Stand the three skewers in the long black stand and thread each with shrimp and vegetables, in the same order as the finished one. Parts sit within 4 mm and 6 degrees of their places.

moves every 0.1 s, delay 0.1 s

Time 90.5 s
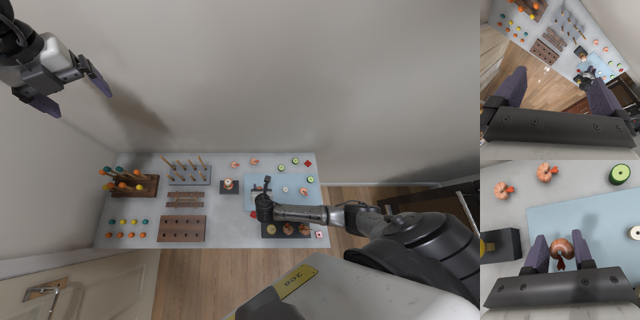C568 R524708298499574567600500501037e600649259 L416572315500600499586500550094e392538238 E470569

R511464464
R511464464
R510464465
R510465464
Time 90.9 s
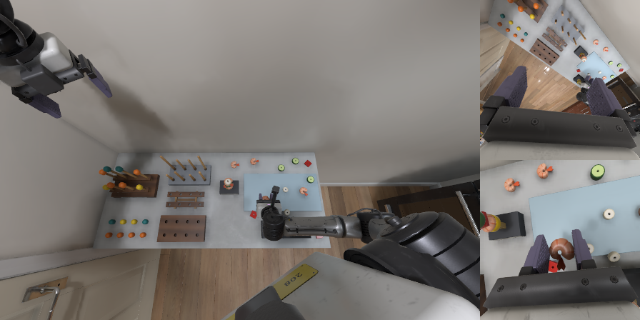C568 R528693283499574567600500501037e609646253 L416572315500600499586500550094e392538238 E470569

R511467462
R511470460
R512479458
R512488458
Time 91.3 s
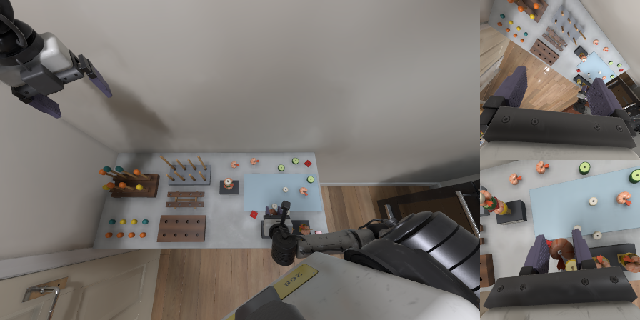C568 R533679267499574567600500501037e614643245 L416572315500600499586500550094e392538238 E470569

R509501467
R505509481
R502509492
hold
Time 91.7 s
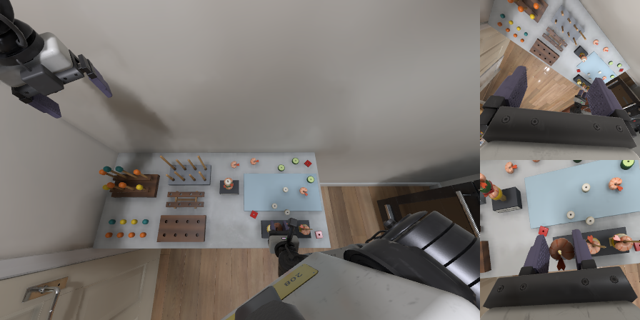C568 R537680255499574567600500501037e617641237 L416572315500600499586500550094e392538238 E470569

hold
hold
R499507500
R499515500
R499522500
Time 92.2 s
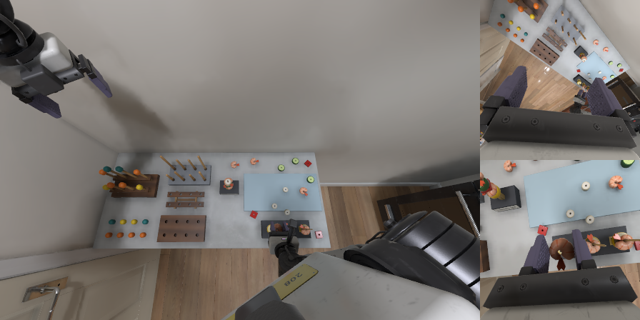C568 R537681255499574567600500501037e617641237 L416572315500600499586500550094e392538238 E470569

R500527500
R500535499
R500540499
R500537500
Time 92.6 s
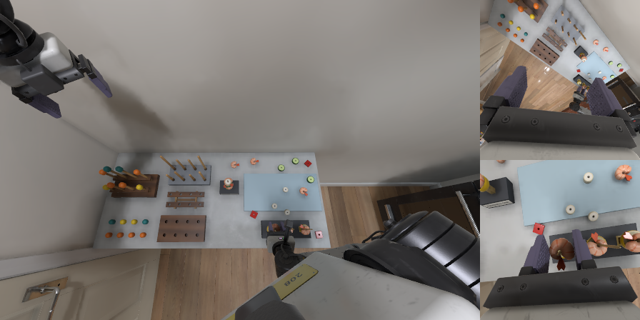C568 R536693255499574567600500501037e616642237 L416572315500600499586500550094e392538238 E470569

R500529500500500500509e492504504
R500516500
hold
hold
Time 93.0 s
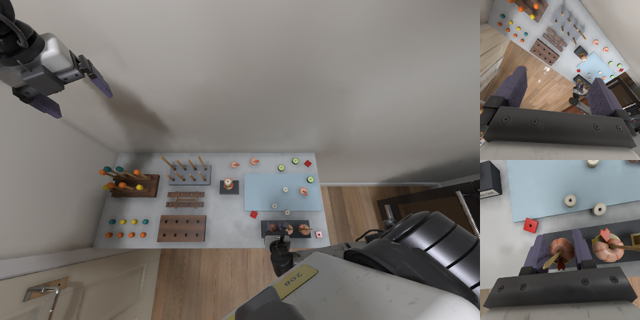C569 R538708253500574567600500501037e614646235 L418574313500600499587500550094e394540236 E470569

hold
hold
R500488499
R500475498
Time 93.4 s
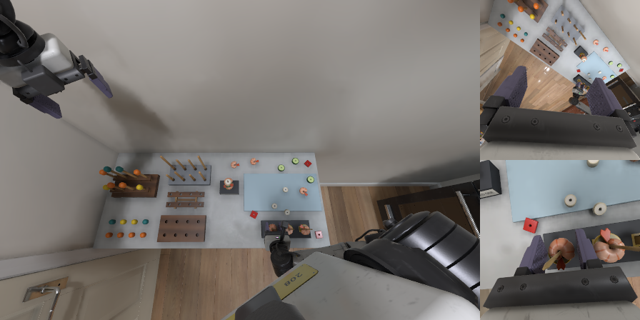C569 R538708253500574567600500501046e614646235 L418574313500600499587500550094e394541236 E470569

R501461497
R502451497500500500497
R509449497
R520455497500499500500
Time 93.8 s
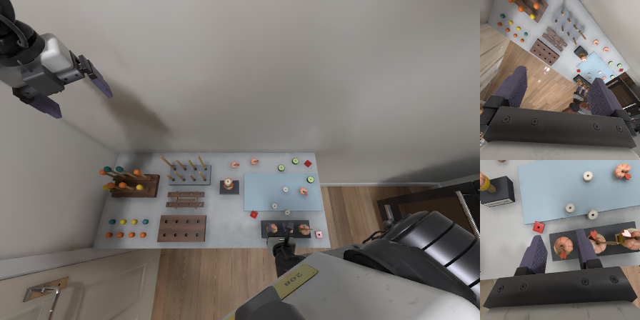C569 R539689252499574567600500501046e618644234 L418574313500600499587500550094e394541236 E470569

R536469496501498500500
R550483495501498500500
R556493495500497500497
R557499496500497500500
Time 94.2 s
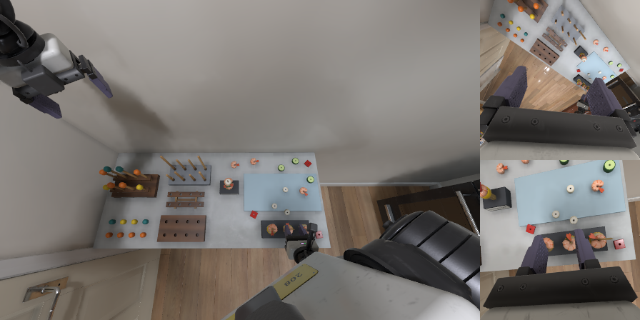C569 R555678250498574567600500503040e632633237 L418574313500600499587500550094e394541236 E470569

R555506496500498500500e532458527
R553513495500498499500
R549522495500497499500
R545532495500497500500
